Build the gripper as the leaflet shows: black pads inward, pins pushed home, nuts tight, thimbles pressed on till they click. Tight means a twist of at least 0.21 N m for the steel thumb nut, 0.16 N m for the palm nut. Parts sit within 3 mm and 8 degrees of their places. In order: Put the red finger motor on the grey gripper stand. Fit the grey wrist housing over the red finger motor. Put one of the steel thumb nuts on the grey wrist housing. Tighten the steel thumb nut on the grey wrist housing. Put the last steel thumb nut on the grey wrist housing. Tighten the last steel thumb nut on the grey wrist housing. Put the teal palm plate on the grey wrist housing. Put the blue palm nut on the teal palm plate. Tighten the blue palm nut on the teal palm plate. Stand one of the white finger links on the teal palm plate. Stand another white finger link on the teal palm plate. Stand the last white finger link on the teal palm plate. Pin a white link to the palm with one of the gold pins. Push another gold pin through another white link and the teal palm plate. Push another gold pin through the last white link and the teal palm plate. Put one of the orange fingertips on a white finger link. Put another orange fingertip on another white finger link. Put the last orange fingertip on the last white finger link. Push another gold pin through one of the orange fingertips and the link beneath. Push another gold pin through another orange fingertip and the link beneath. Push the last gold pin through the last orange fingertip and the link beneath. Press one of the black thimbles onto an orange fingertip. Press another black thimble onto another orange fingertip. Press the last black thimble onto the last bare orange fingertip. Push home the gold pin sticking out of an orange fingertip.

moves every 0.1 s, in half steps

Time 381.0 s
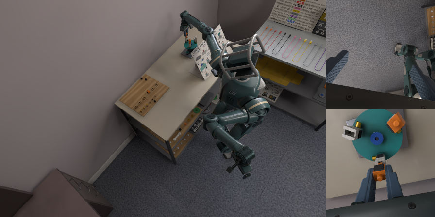C559 R503847649503600500435502424018e543796586 L557800322500600499465501594110e525779382

hold
hold
hold
hold
R501500502500502500500
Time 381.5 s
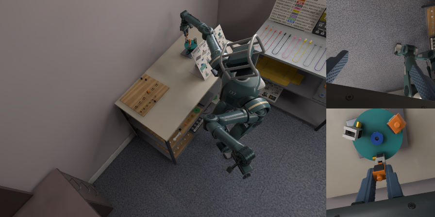C559 R503847649503600500435502424018e543796586 L557800322500600499465501594110e525779382

R501498502498506501500
hold
hold
hold
hold
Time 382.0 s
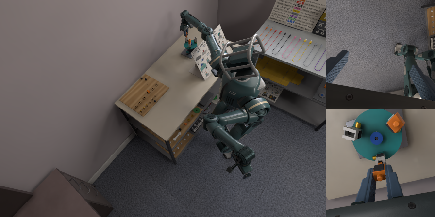C559 R504846649503600500433501426018e542796586 L557800322500600499465501594110e525779382

R500500500498500501500
hold
hold
R499500498502500499500
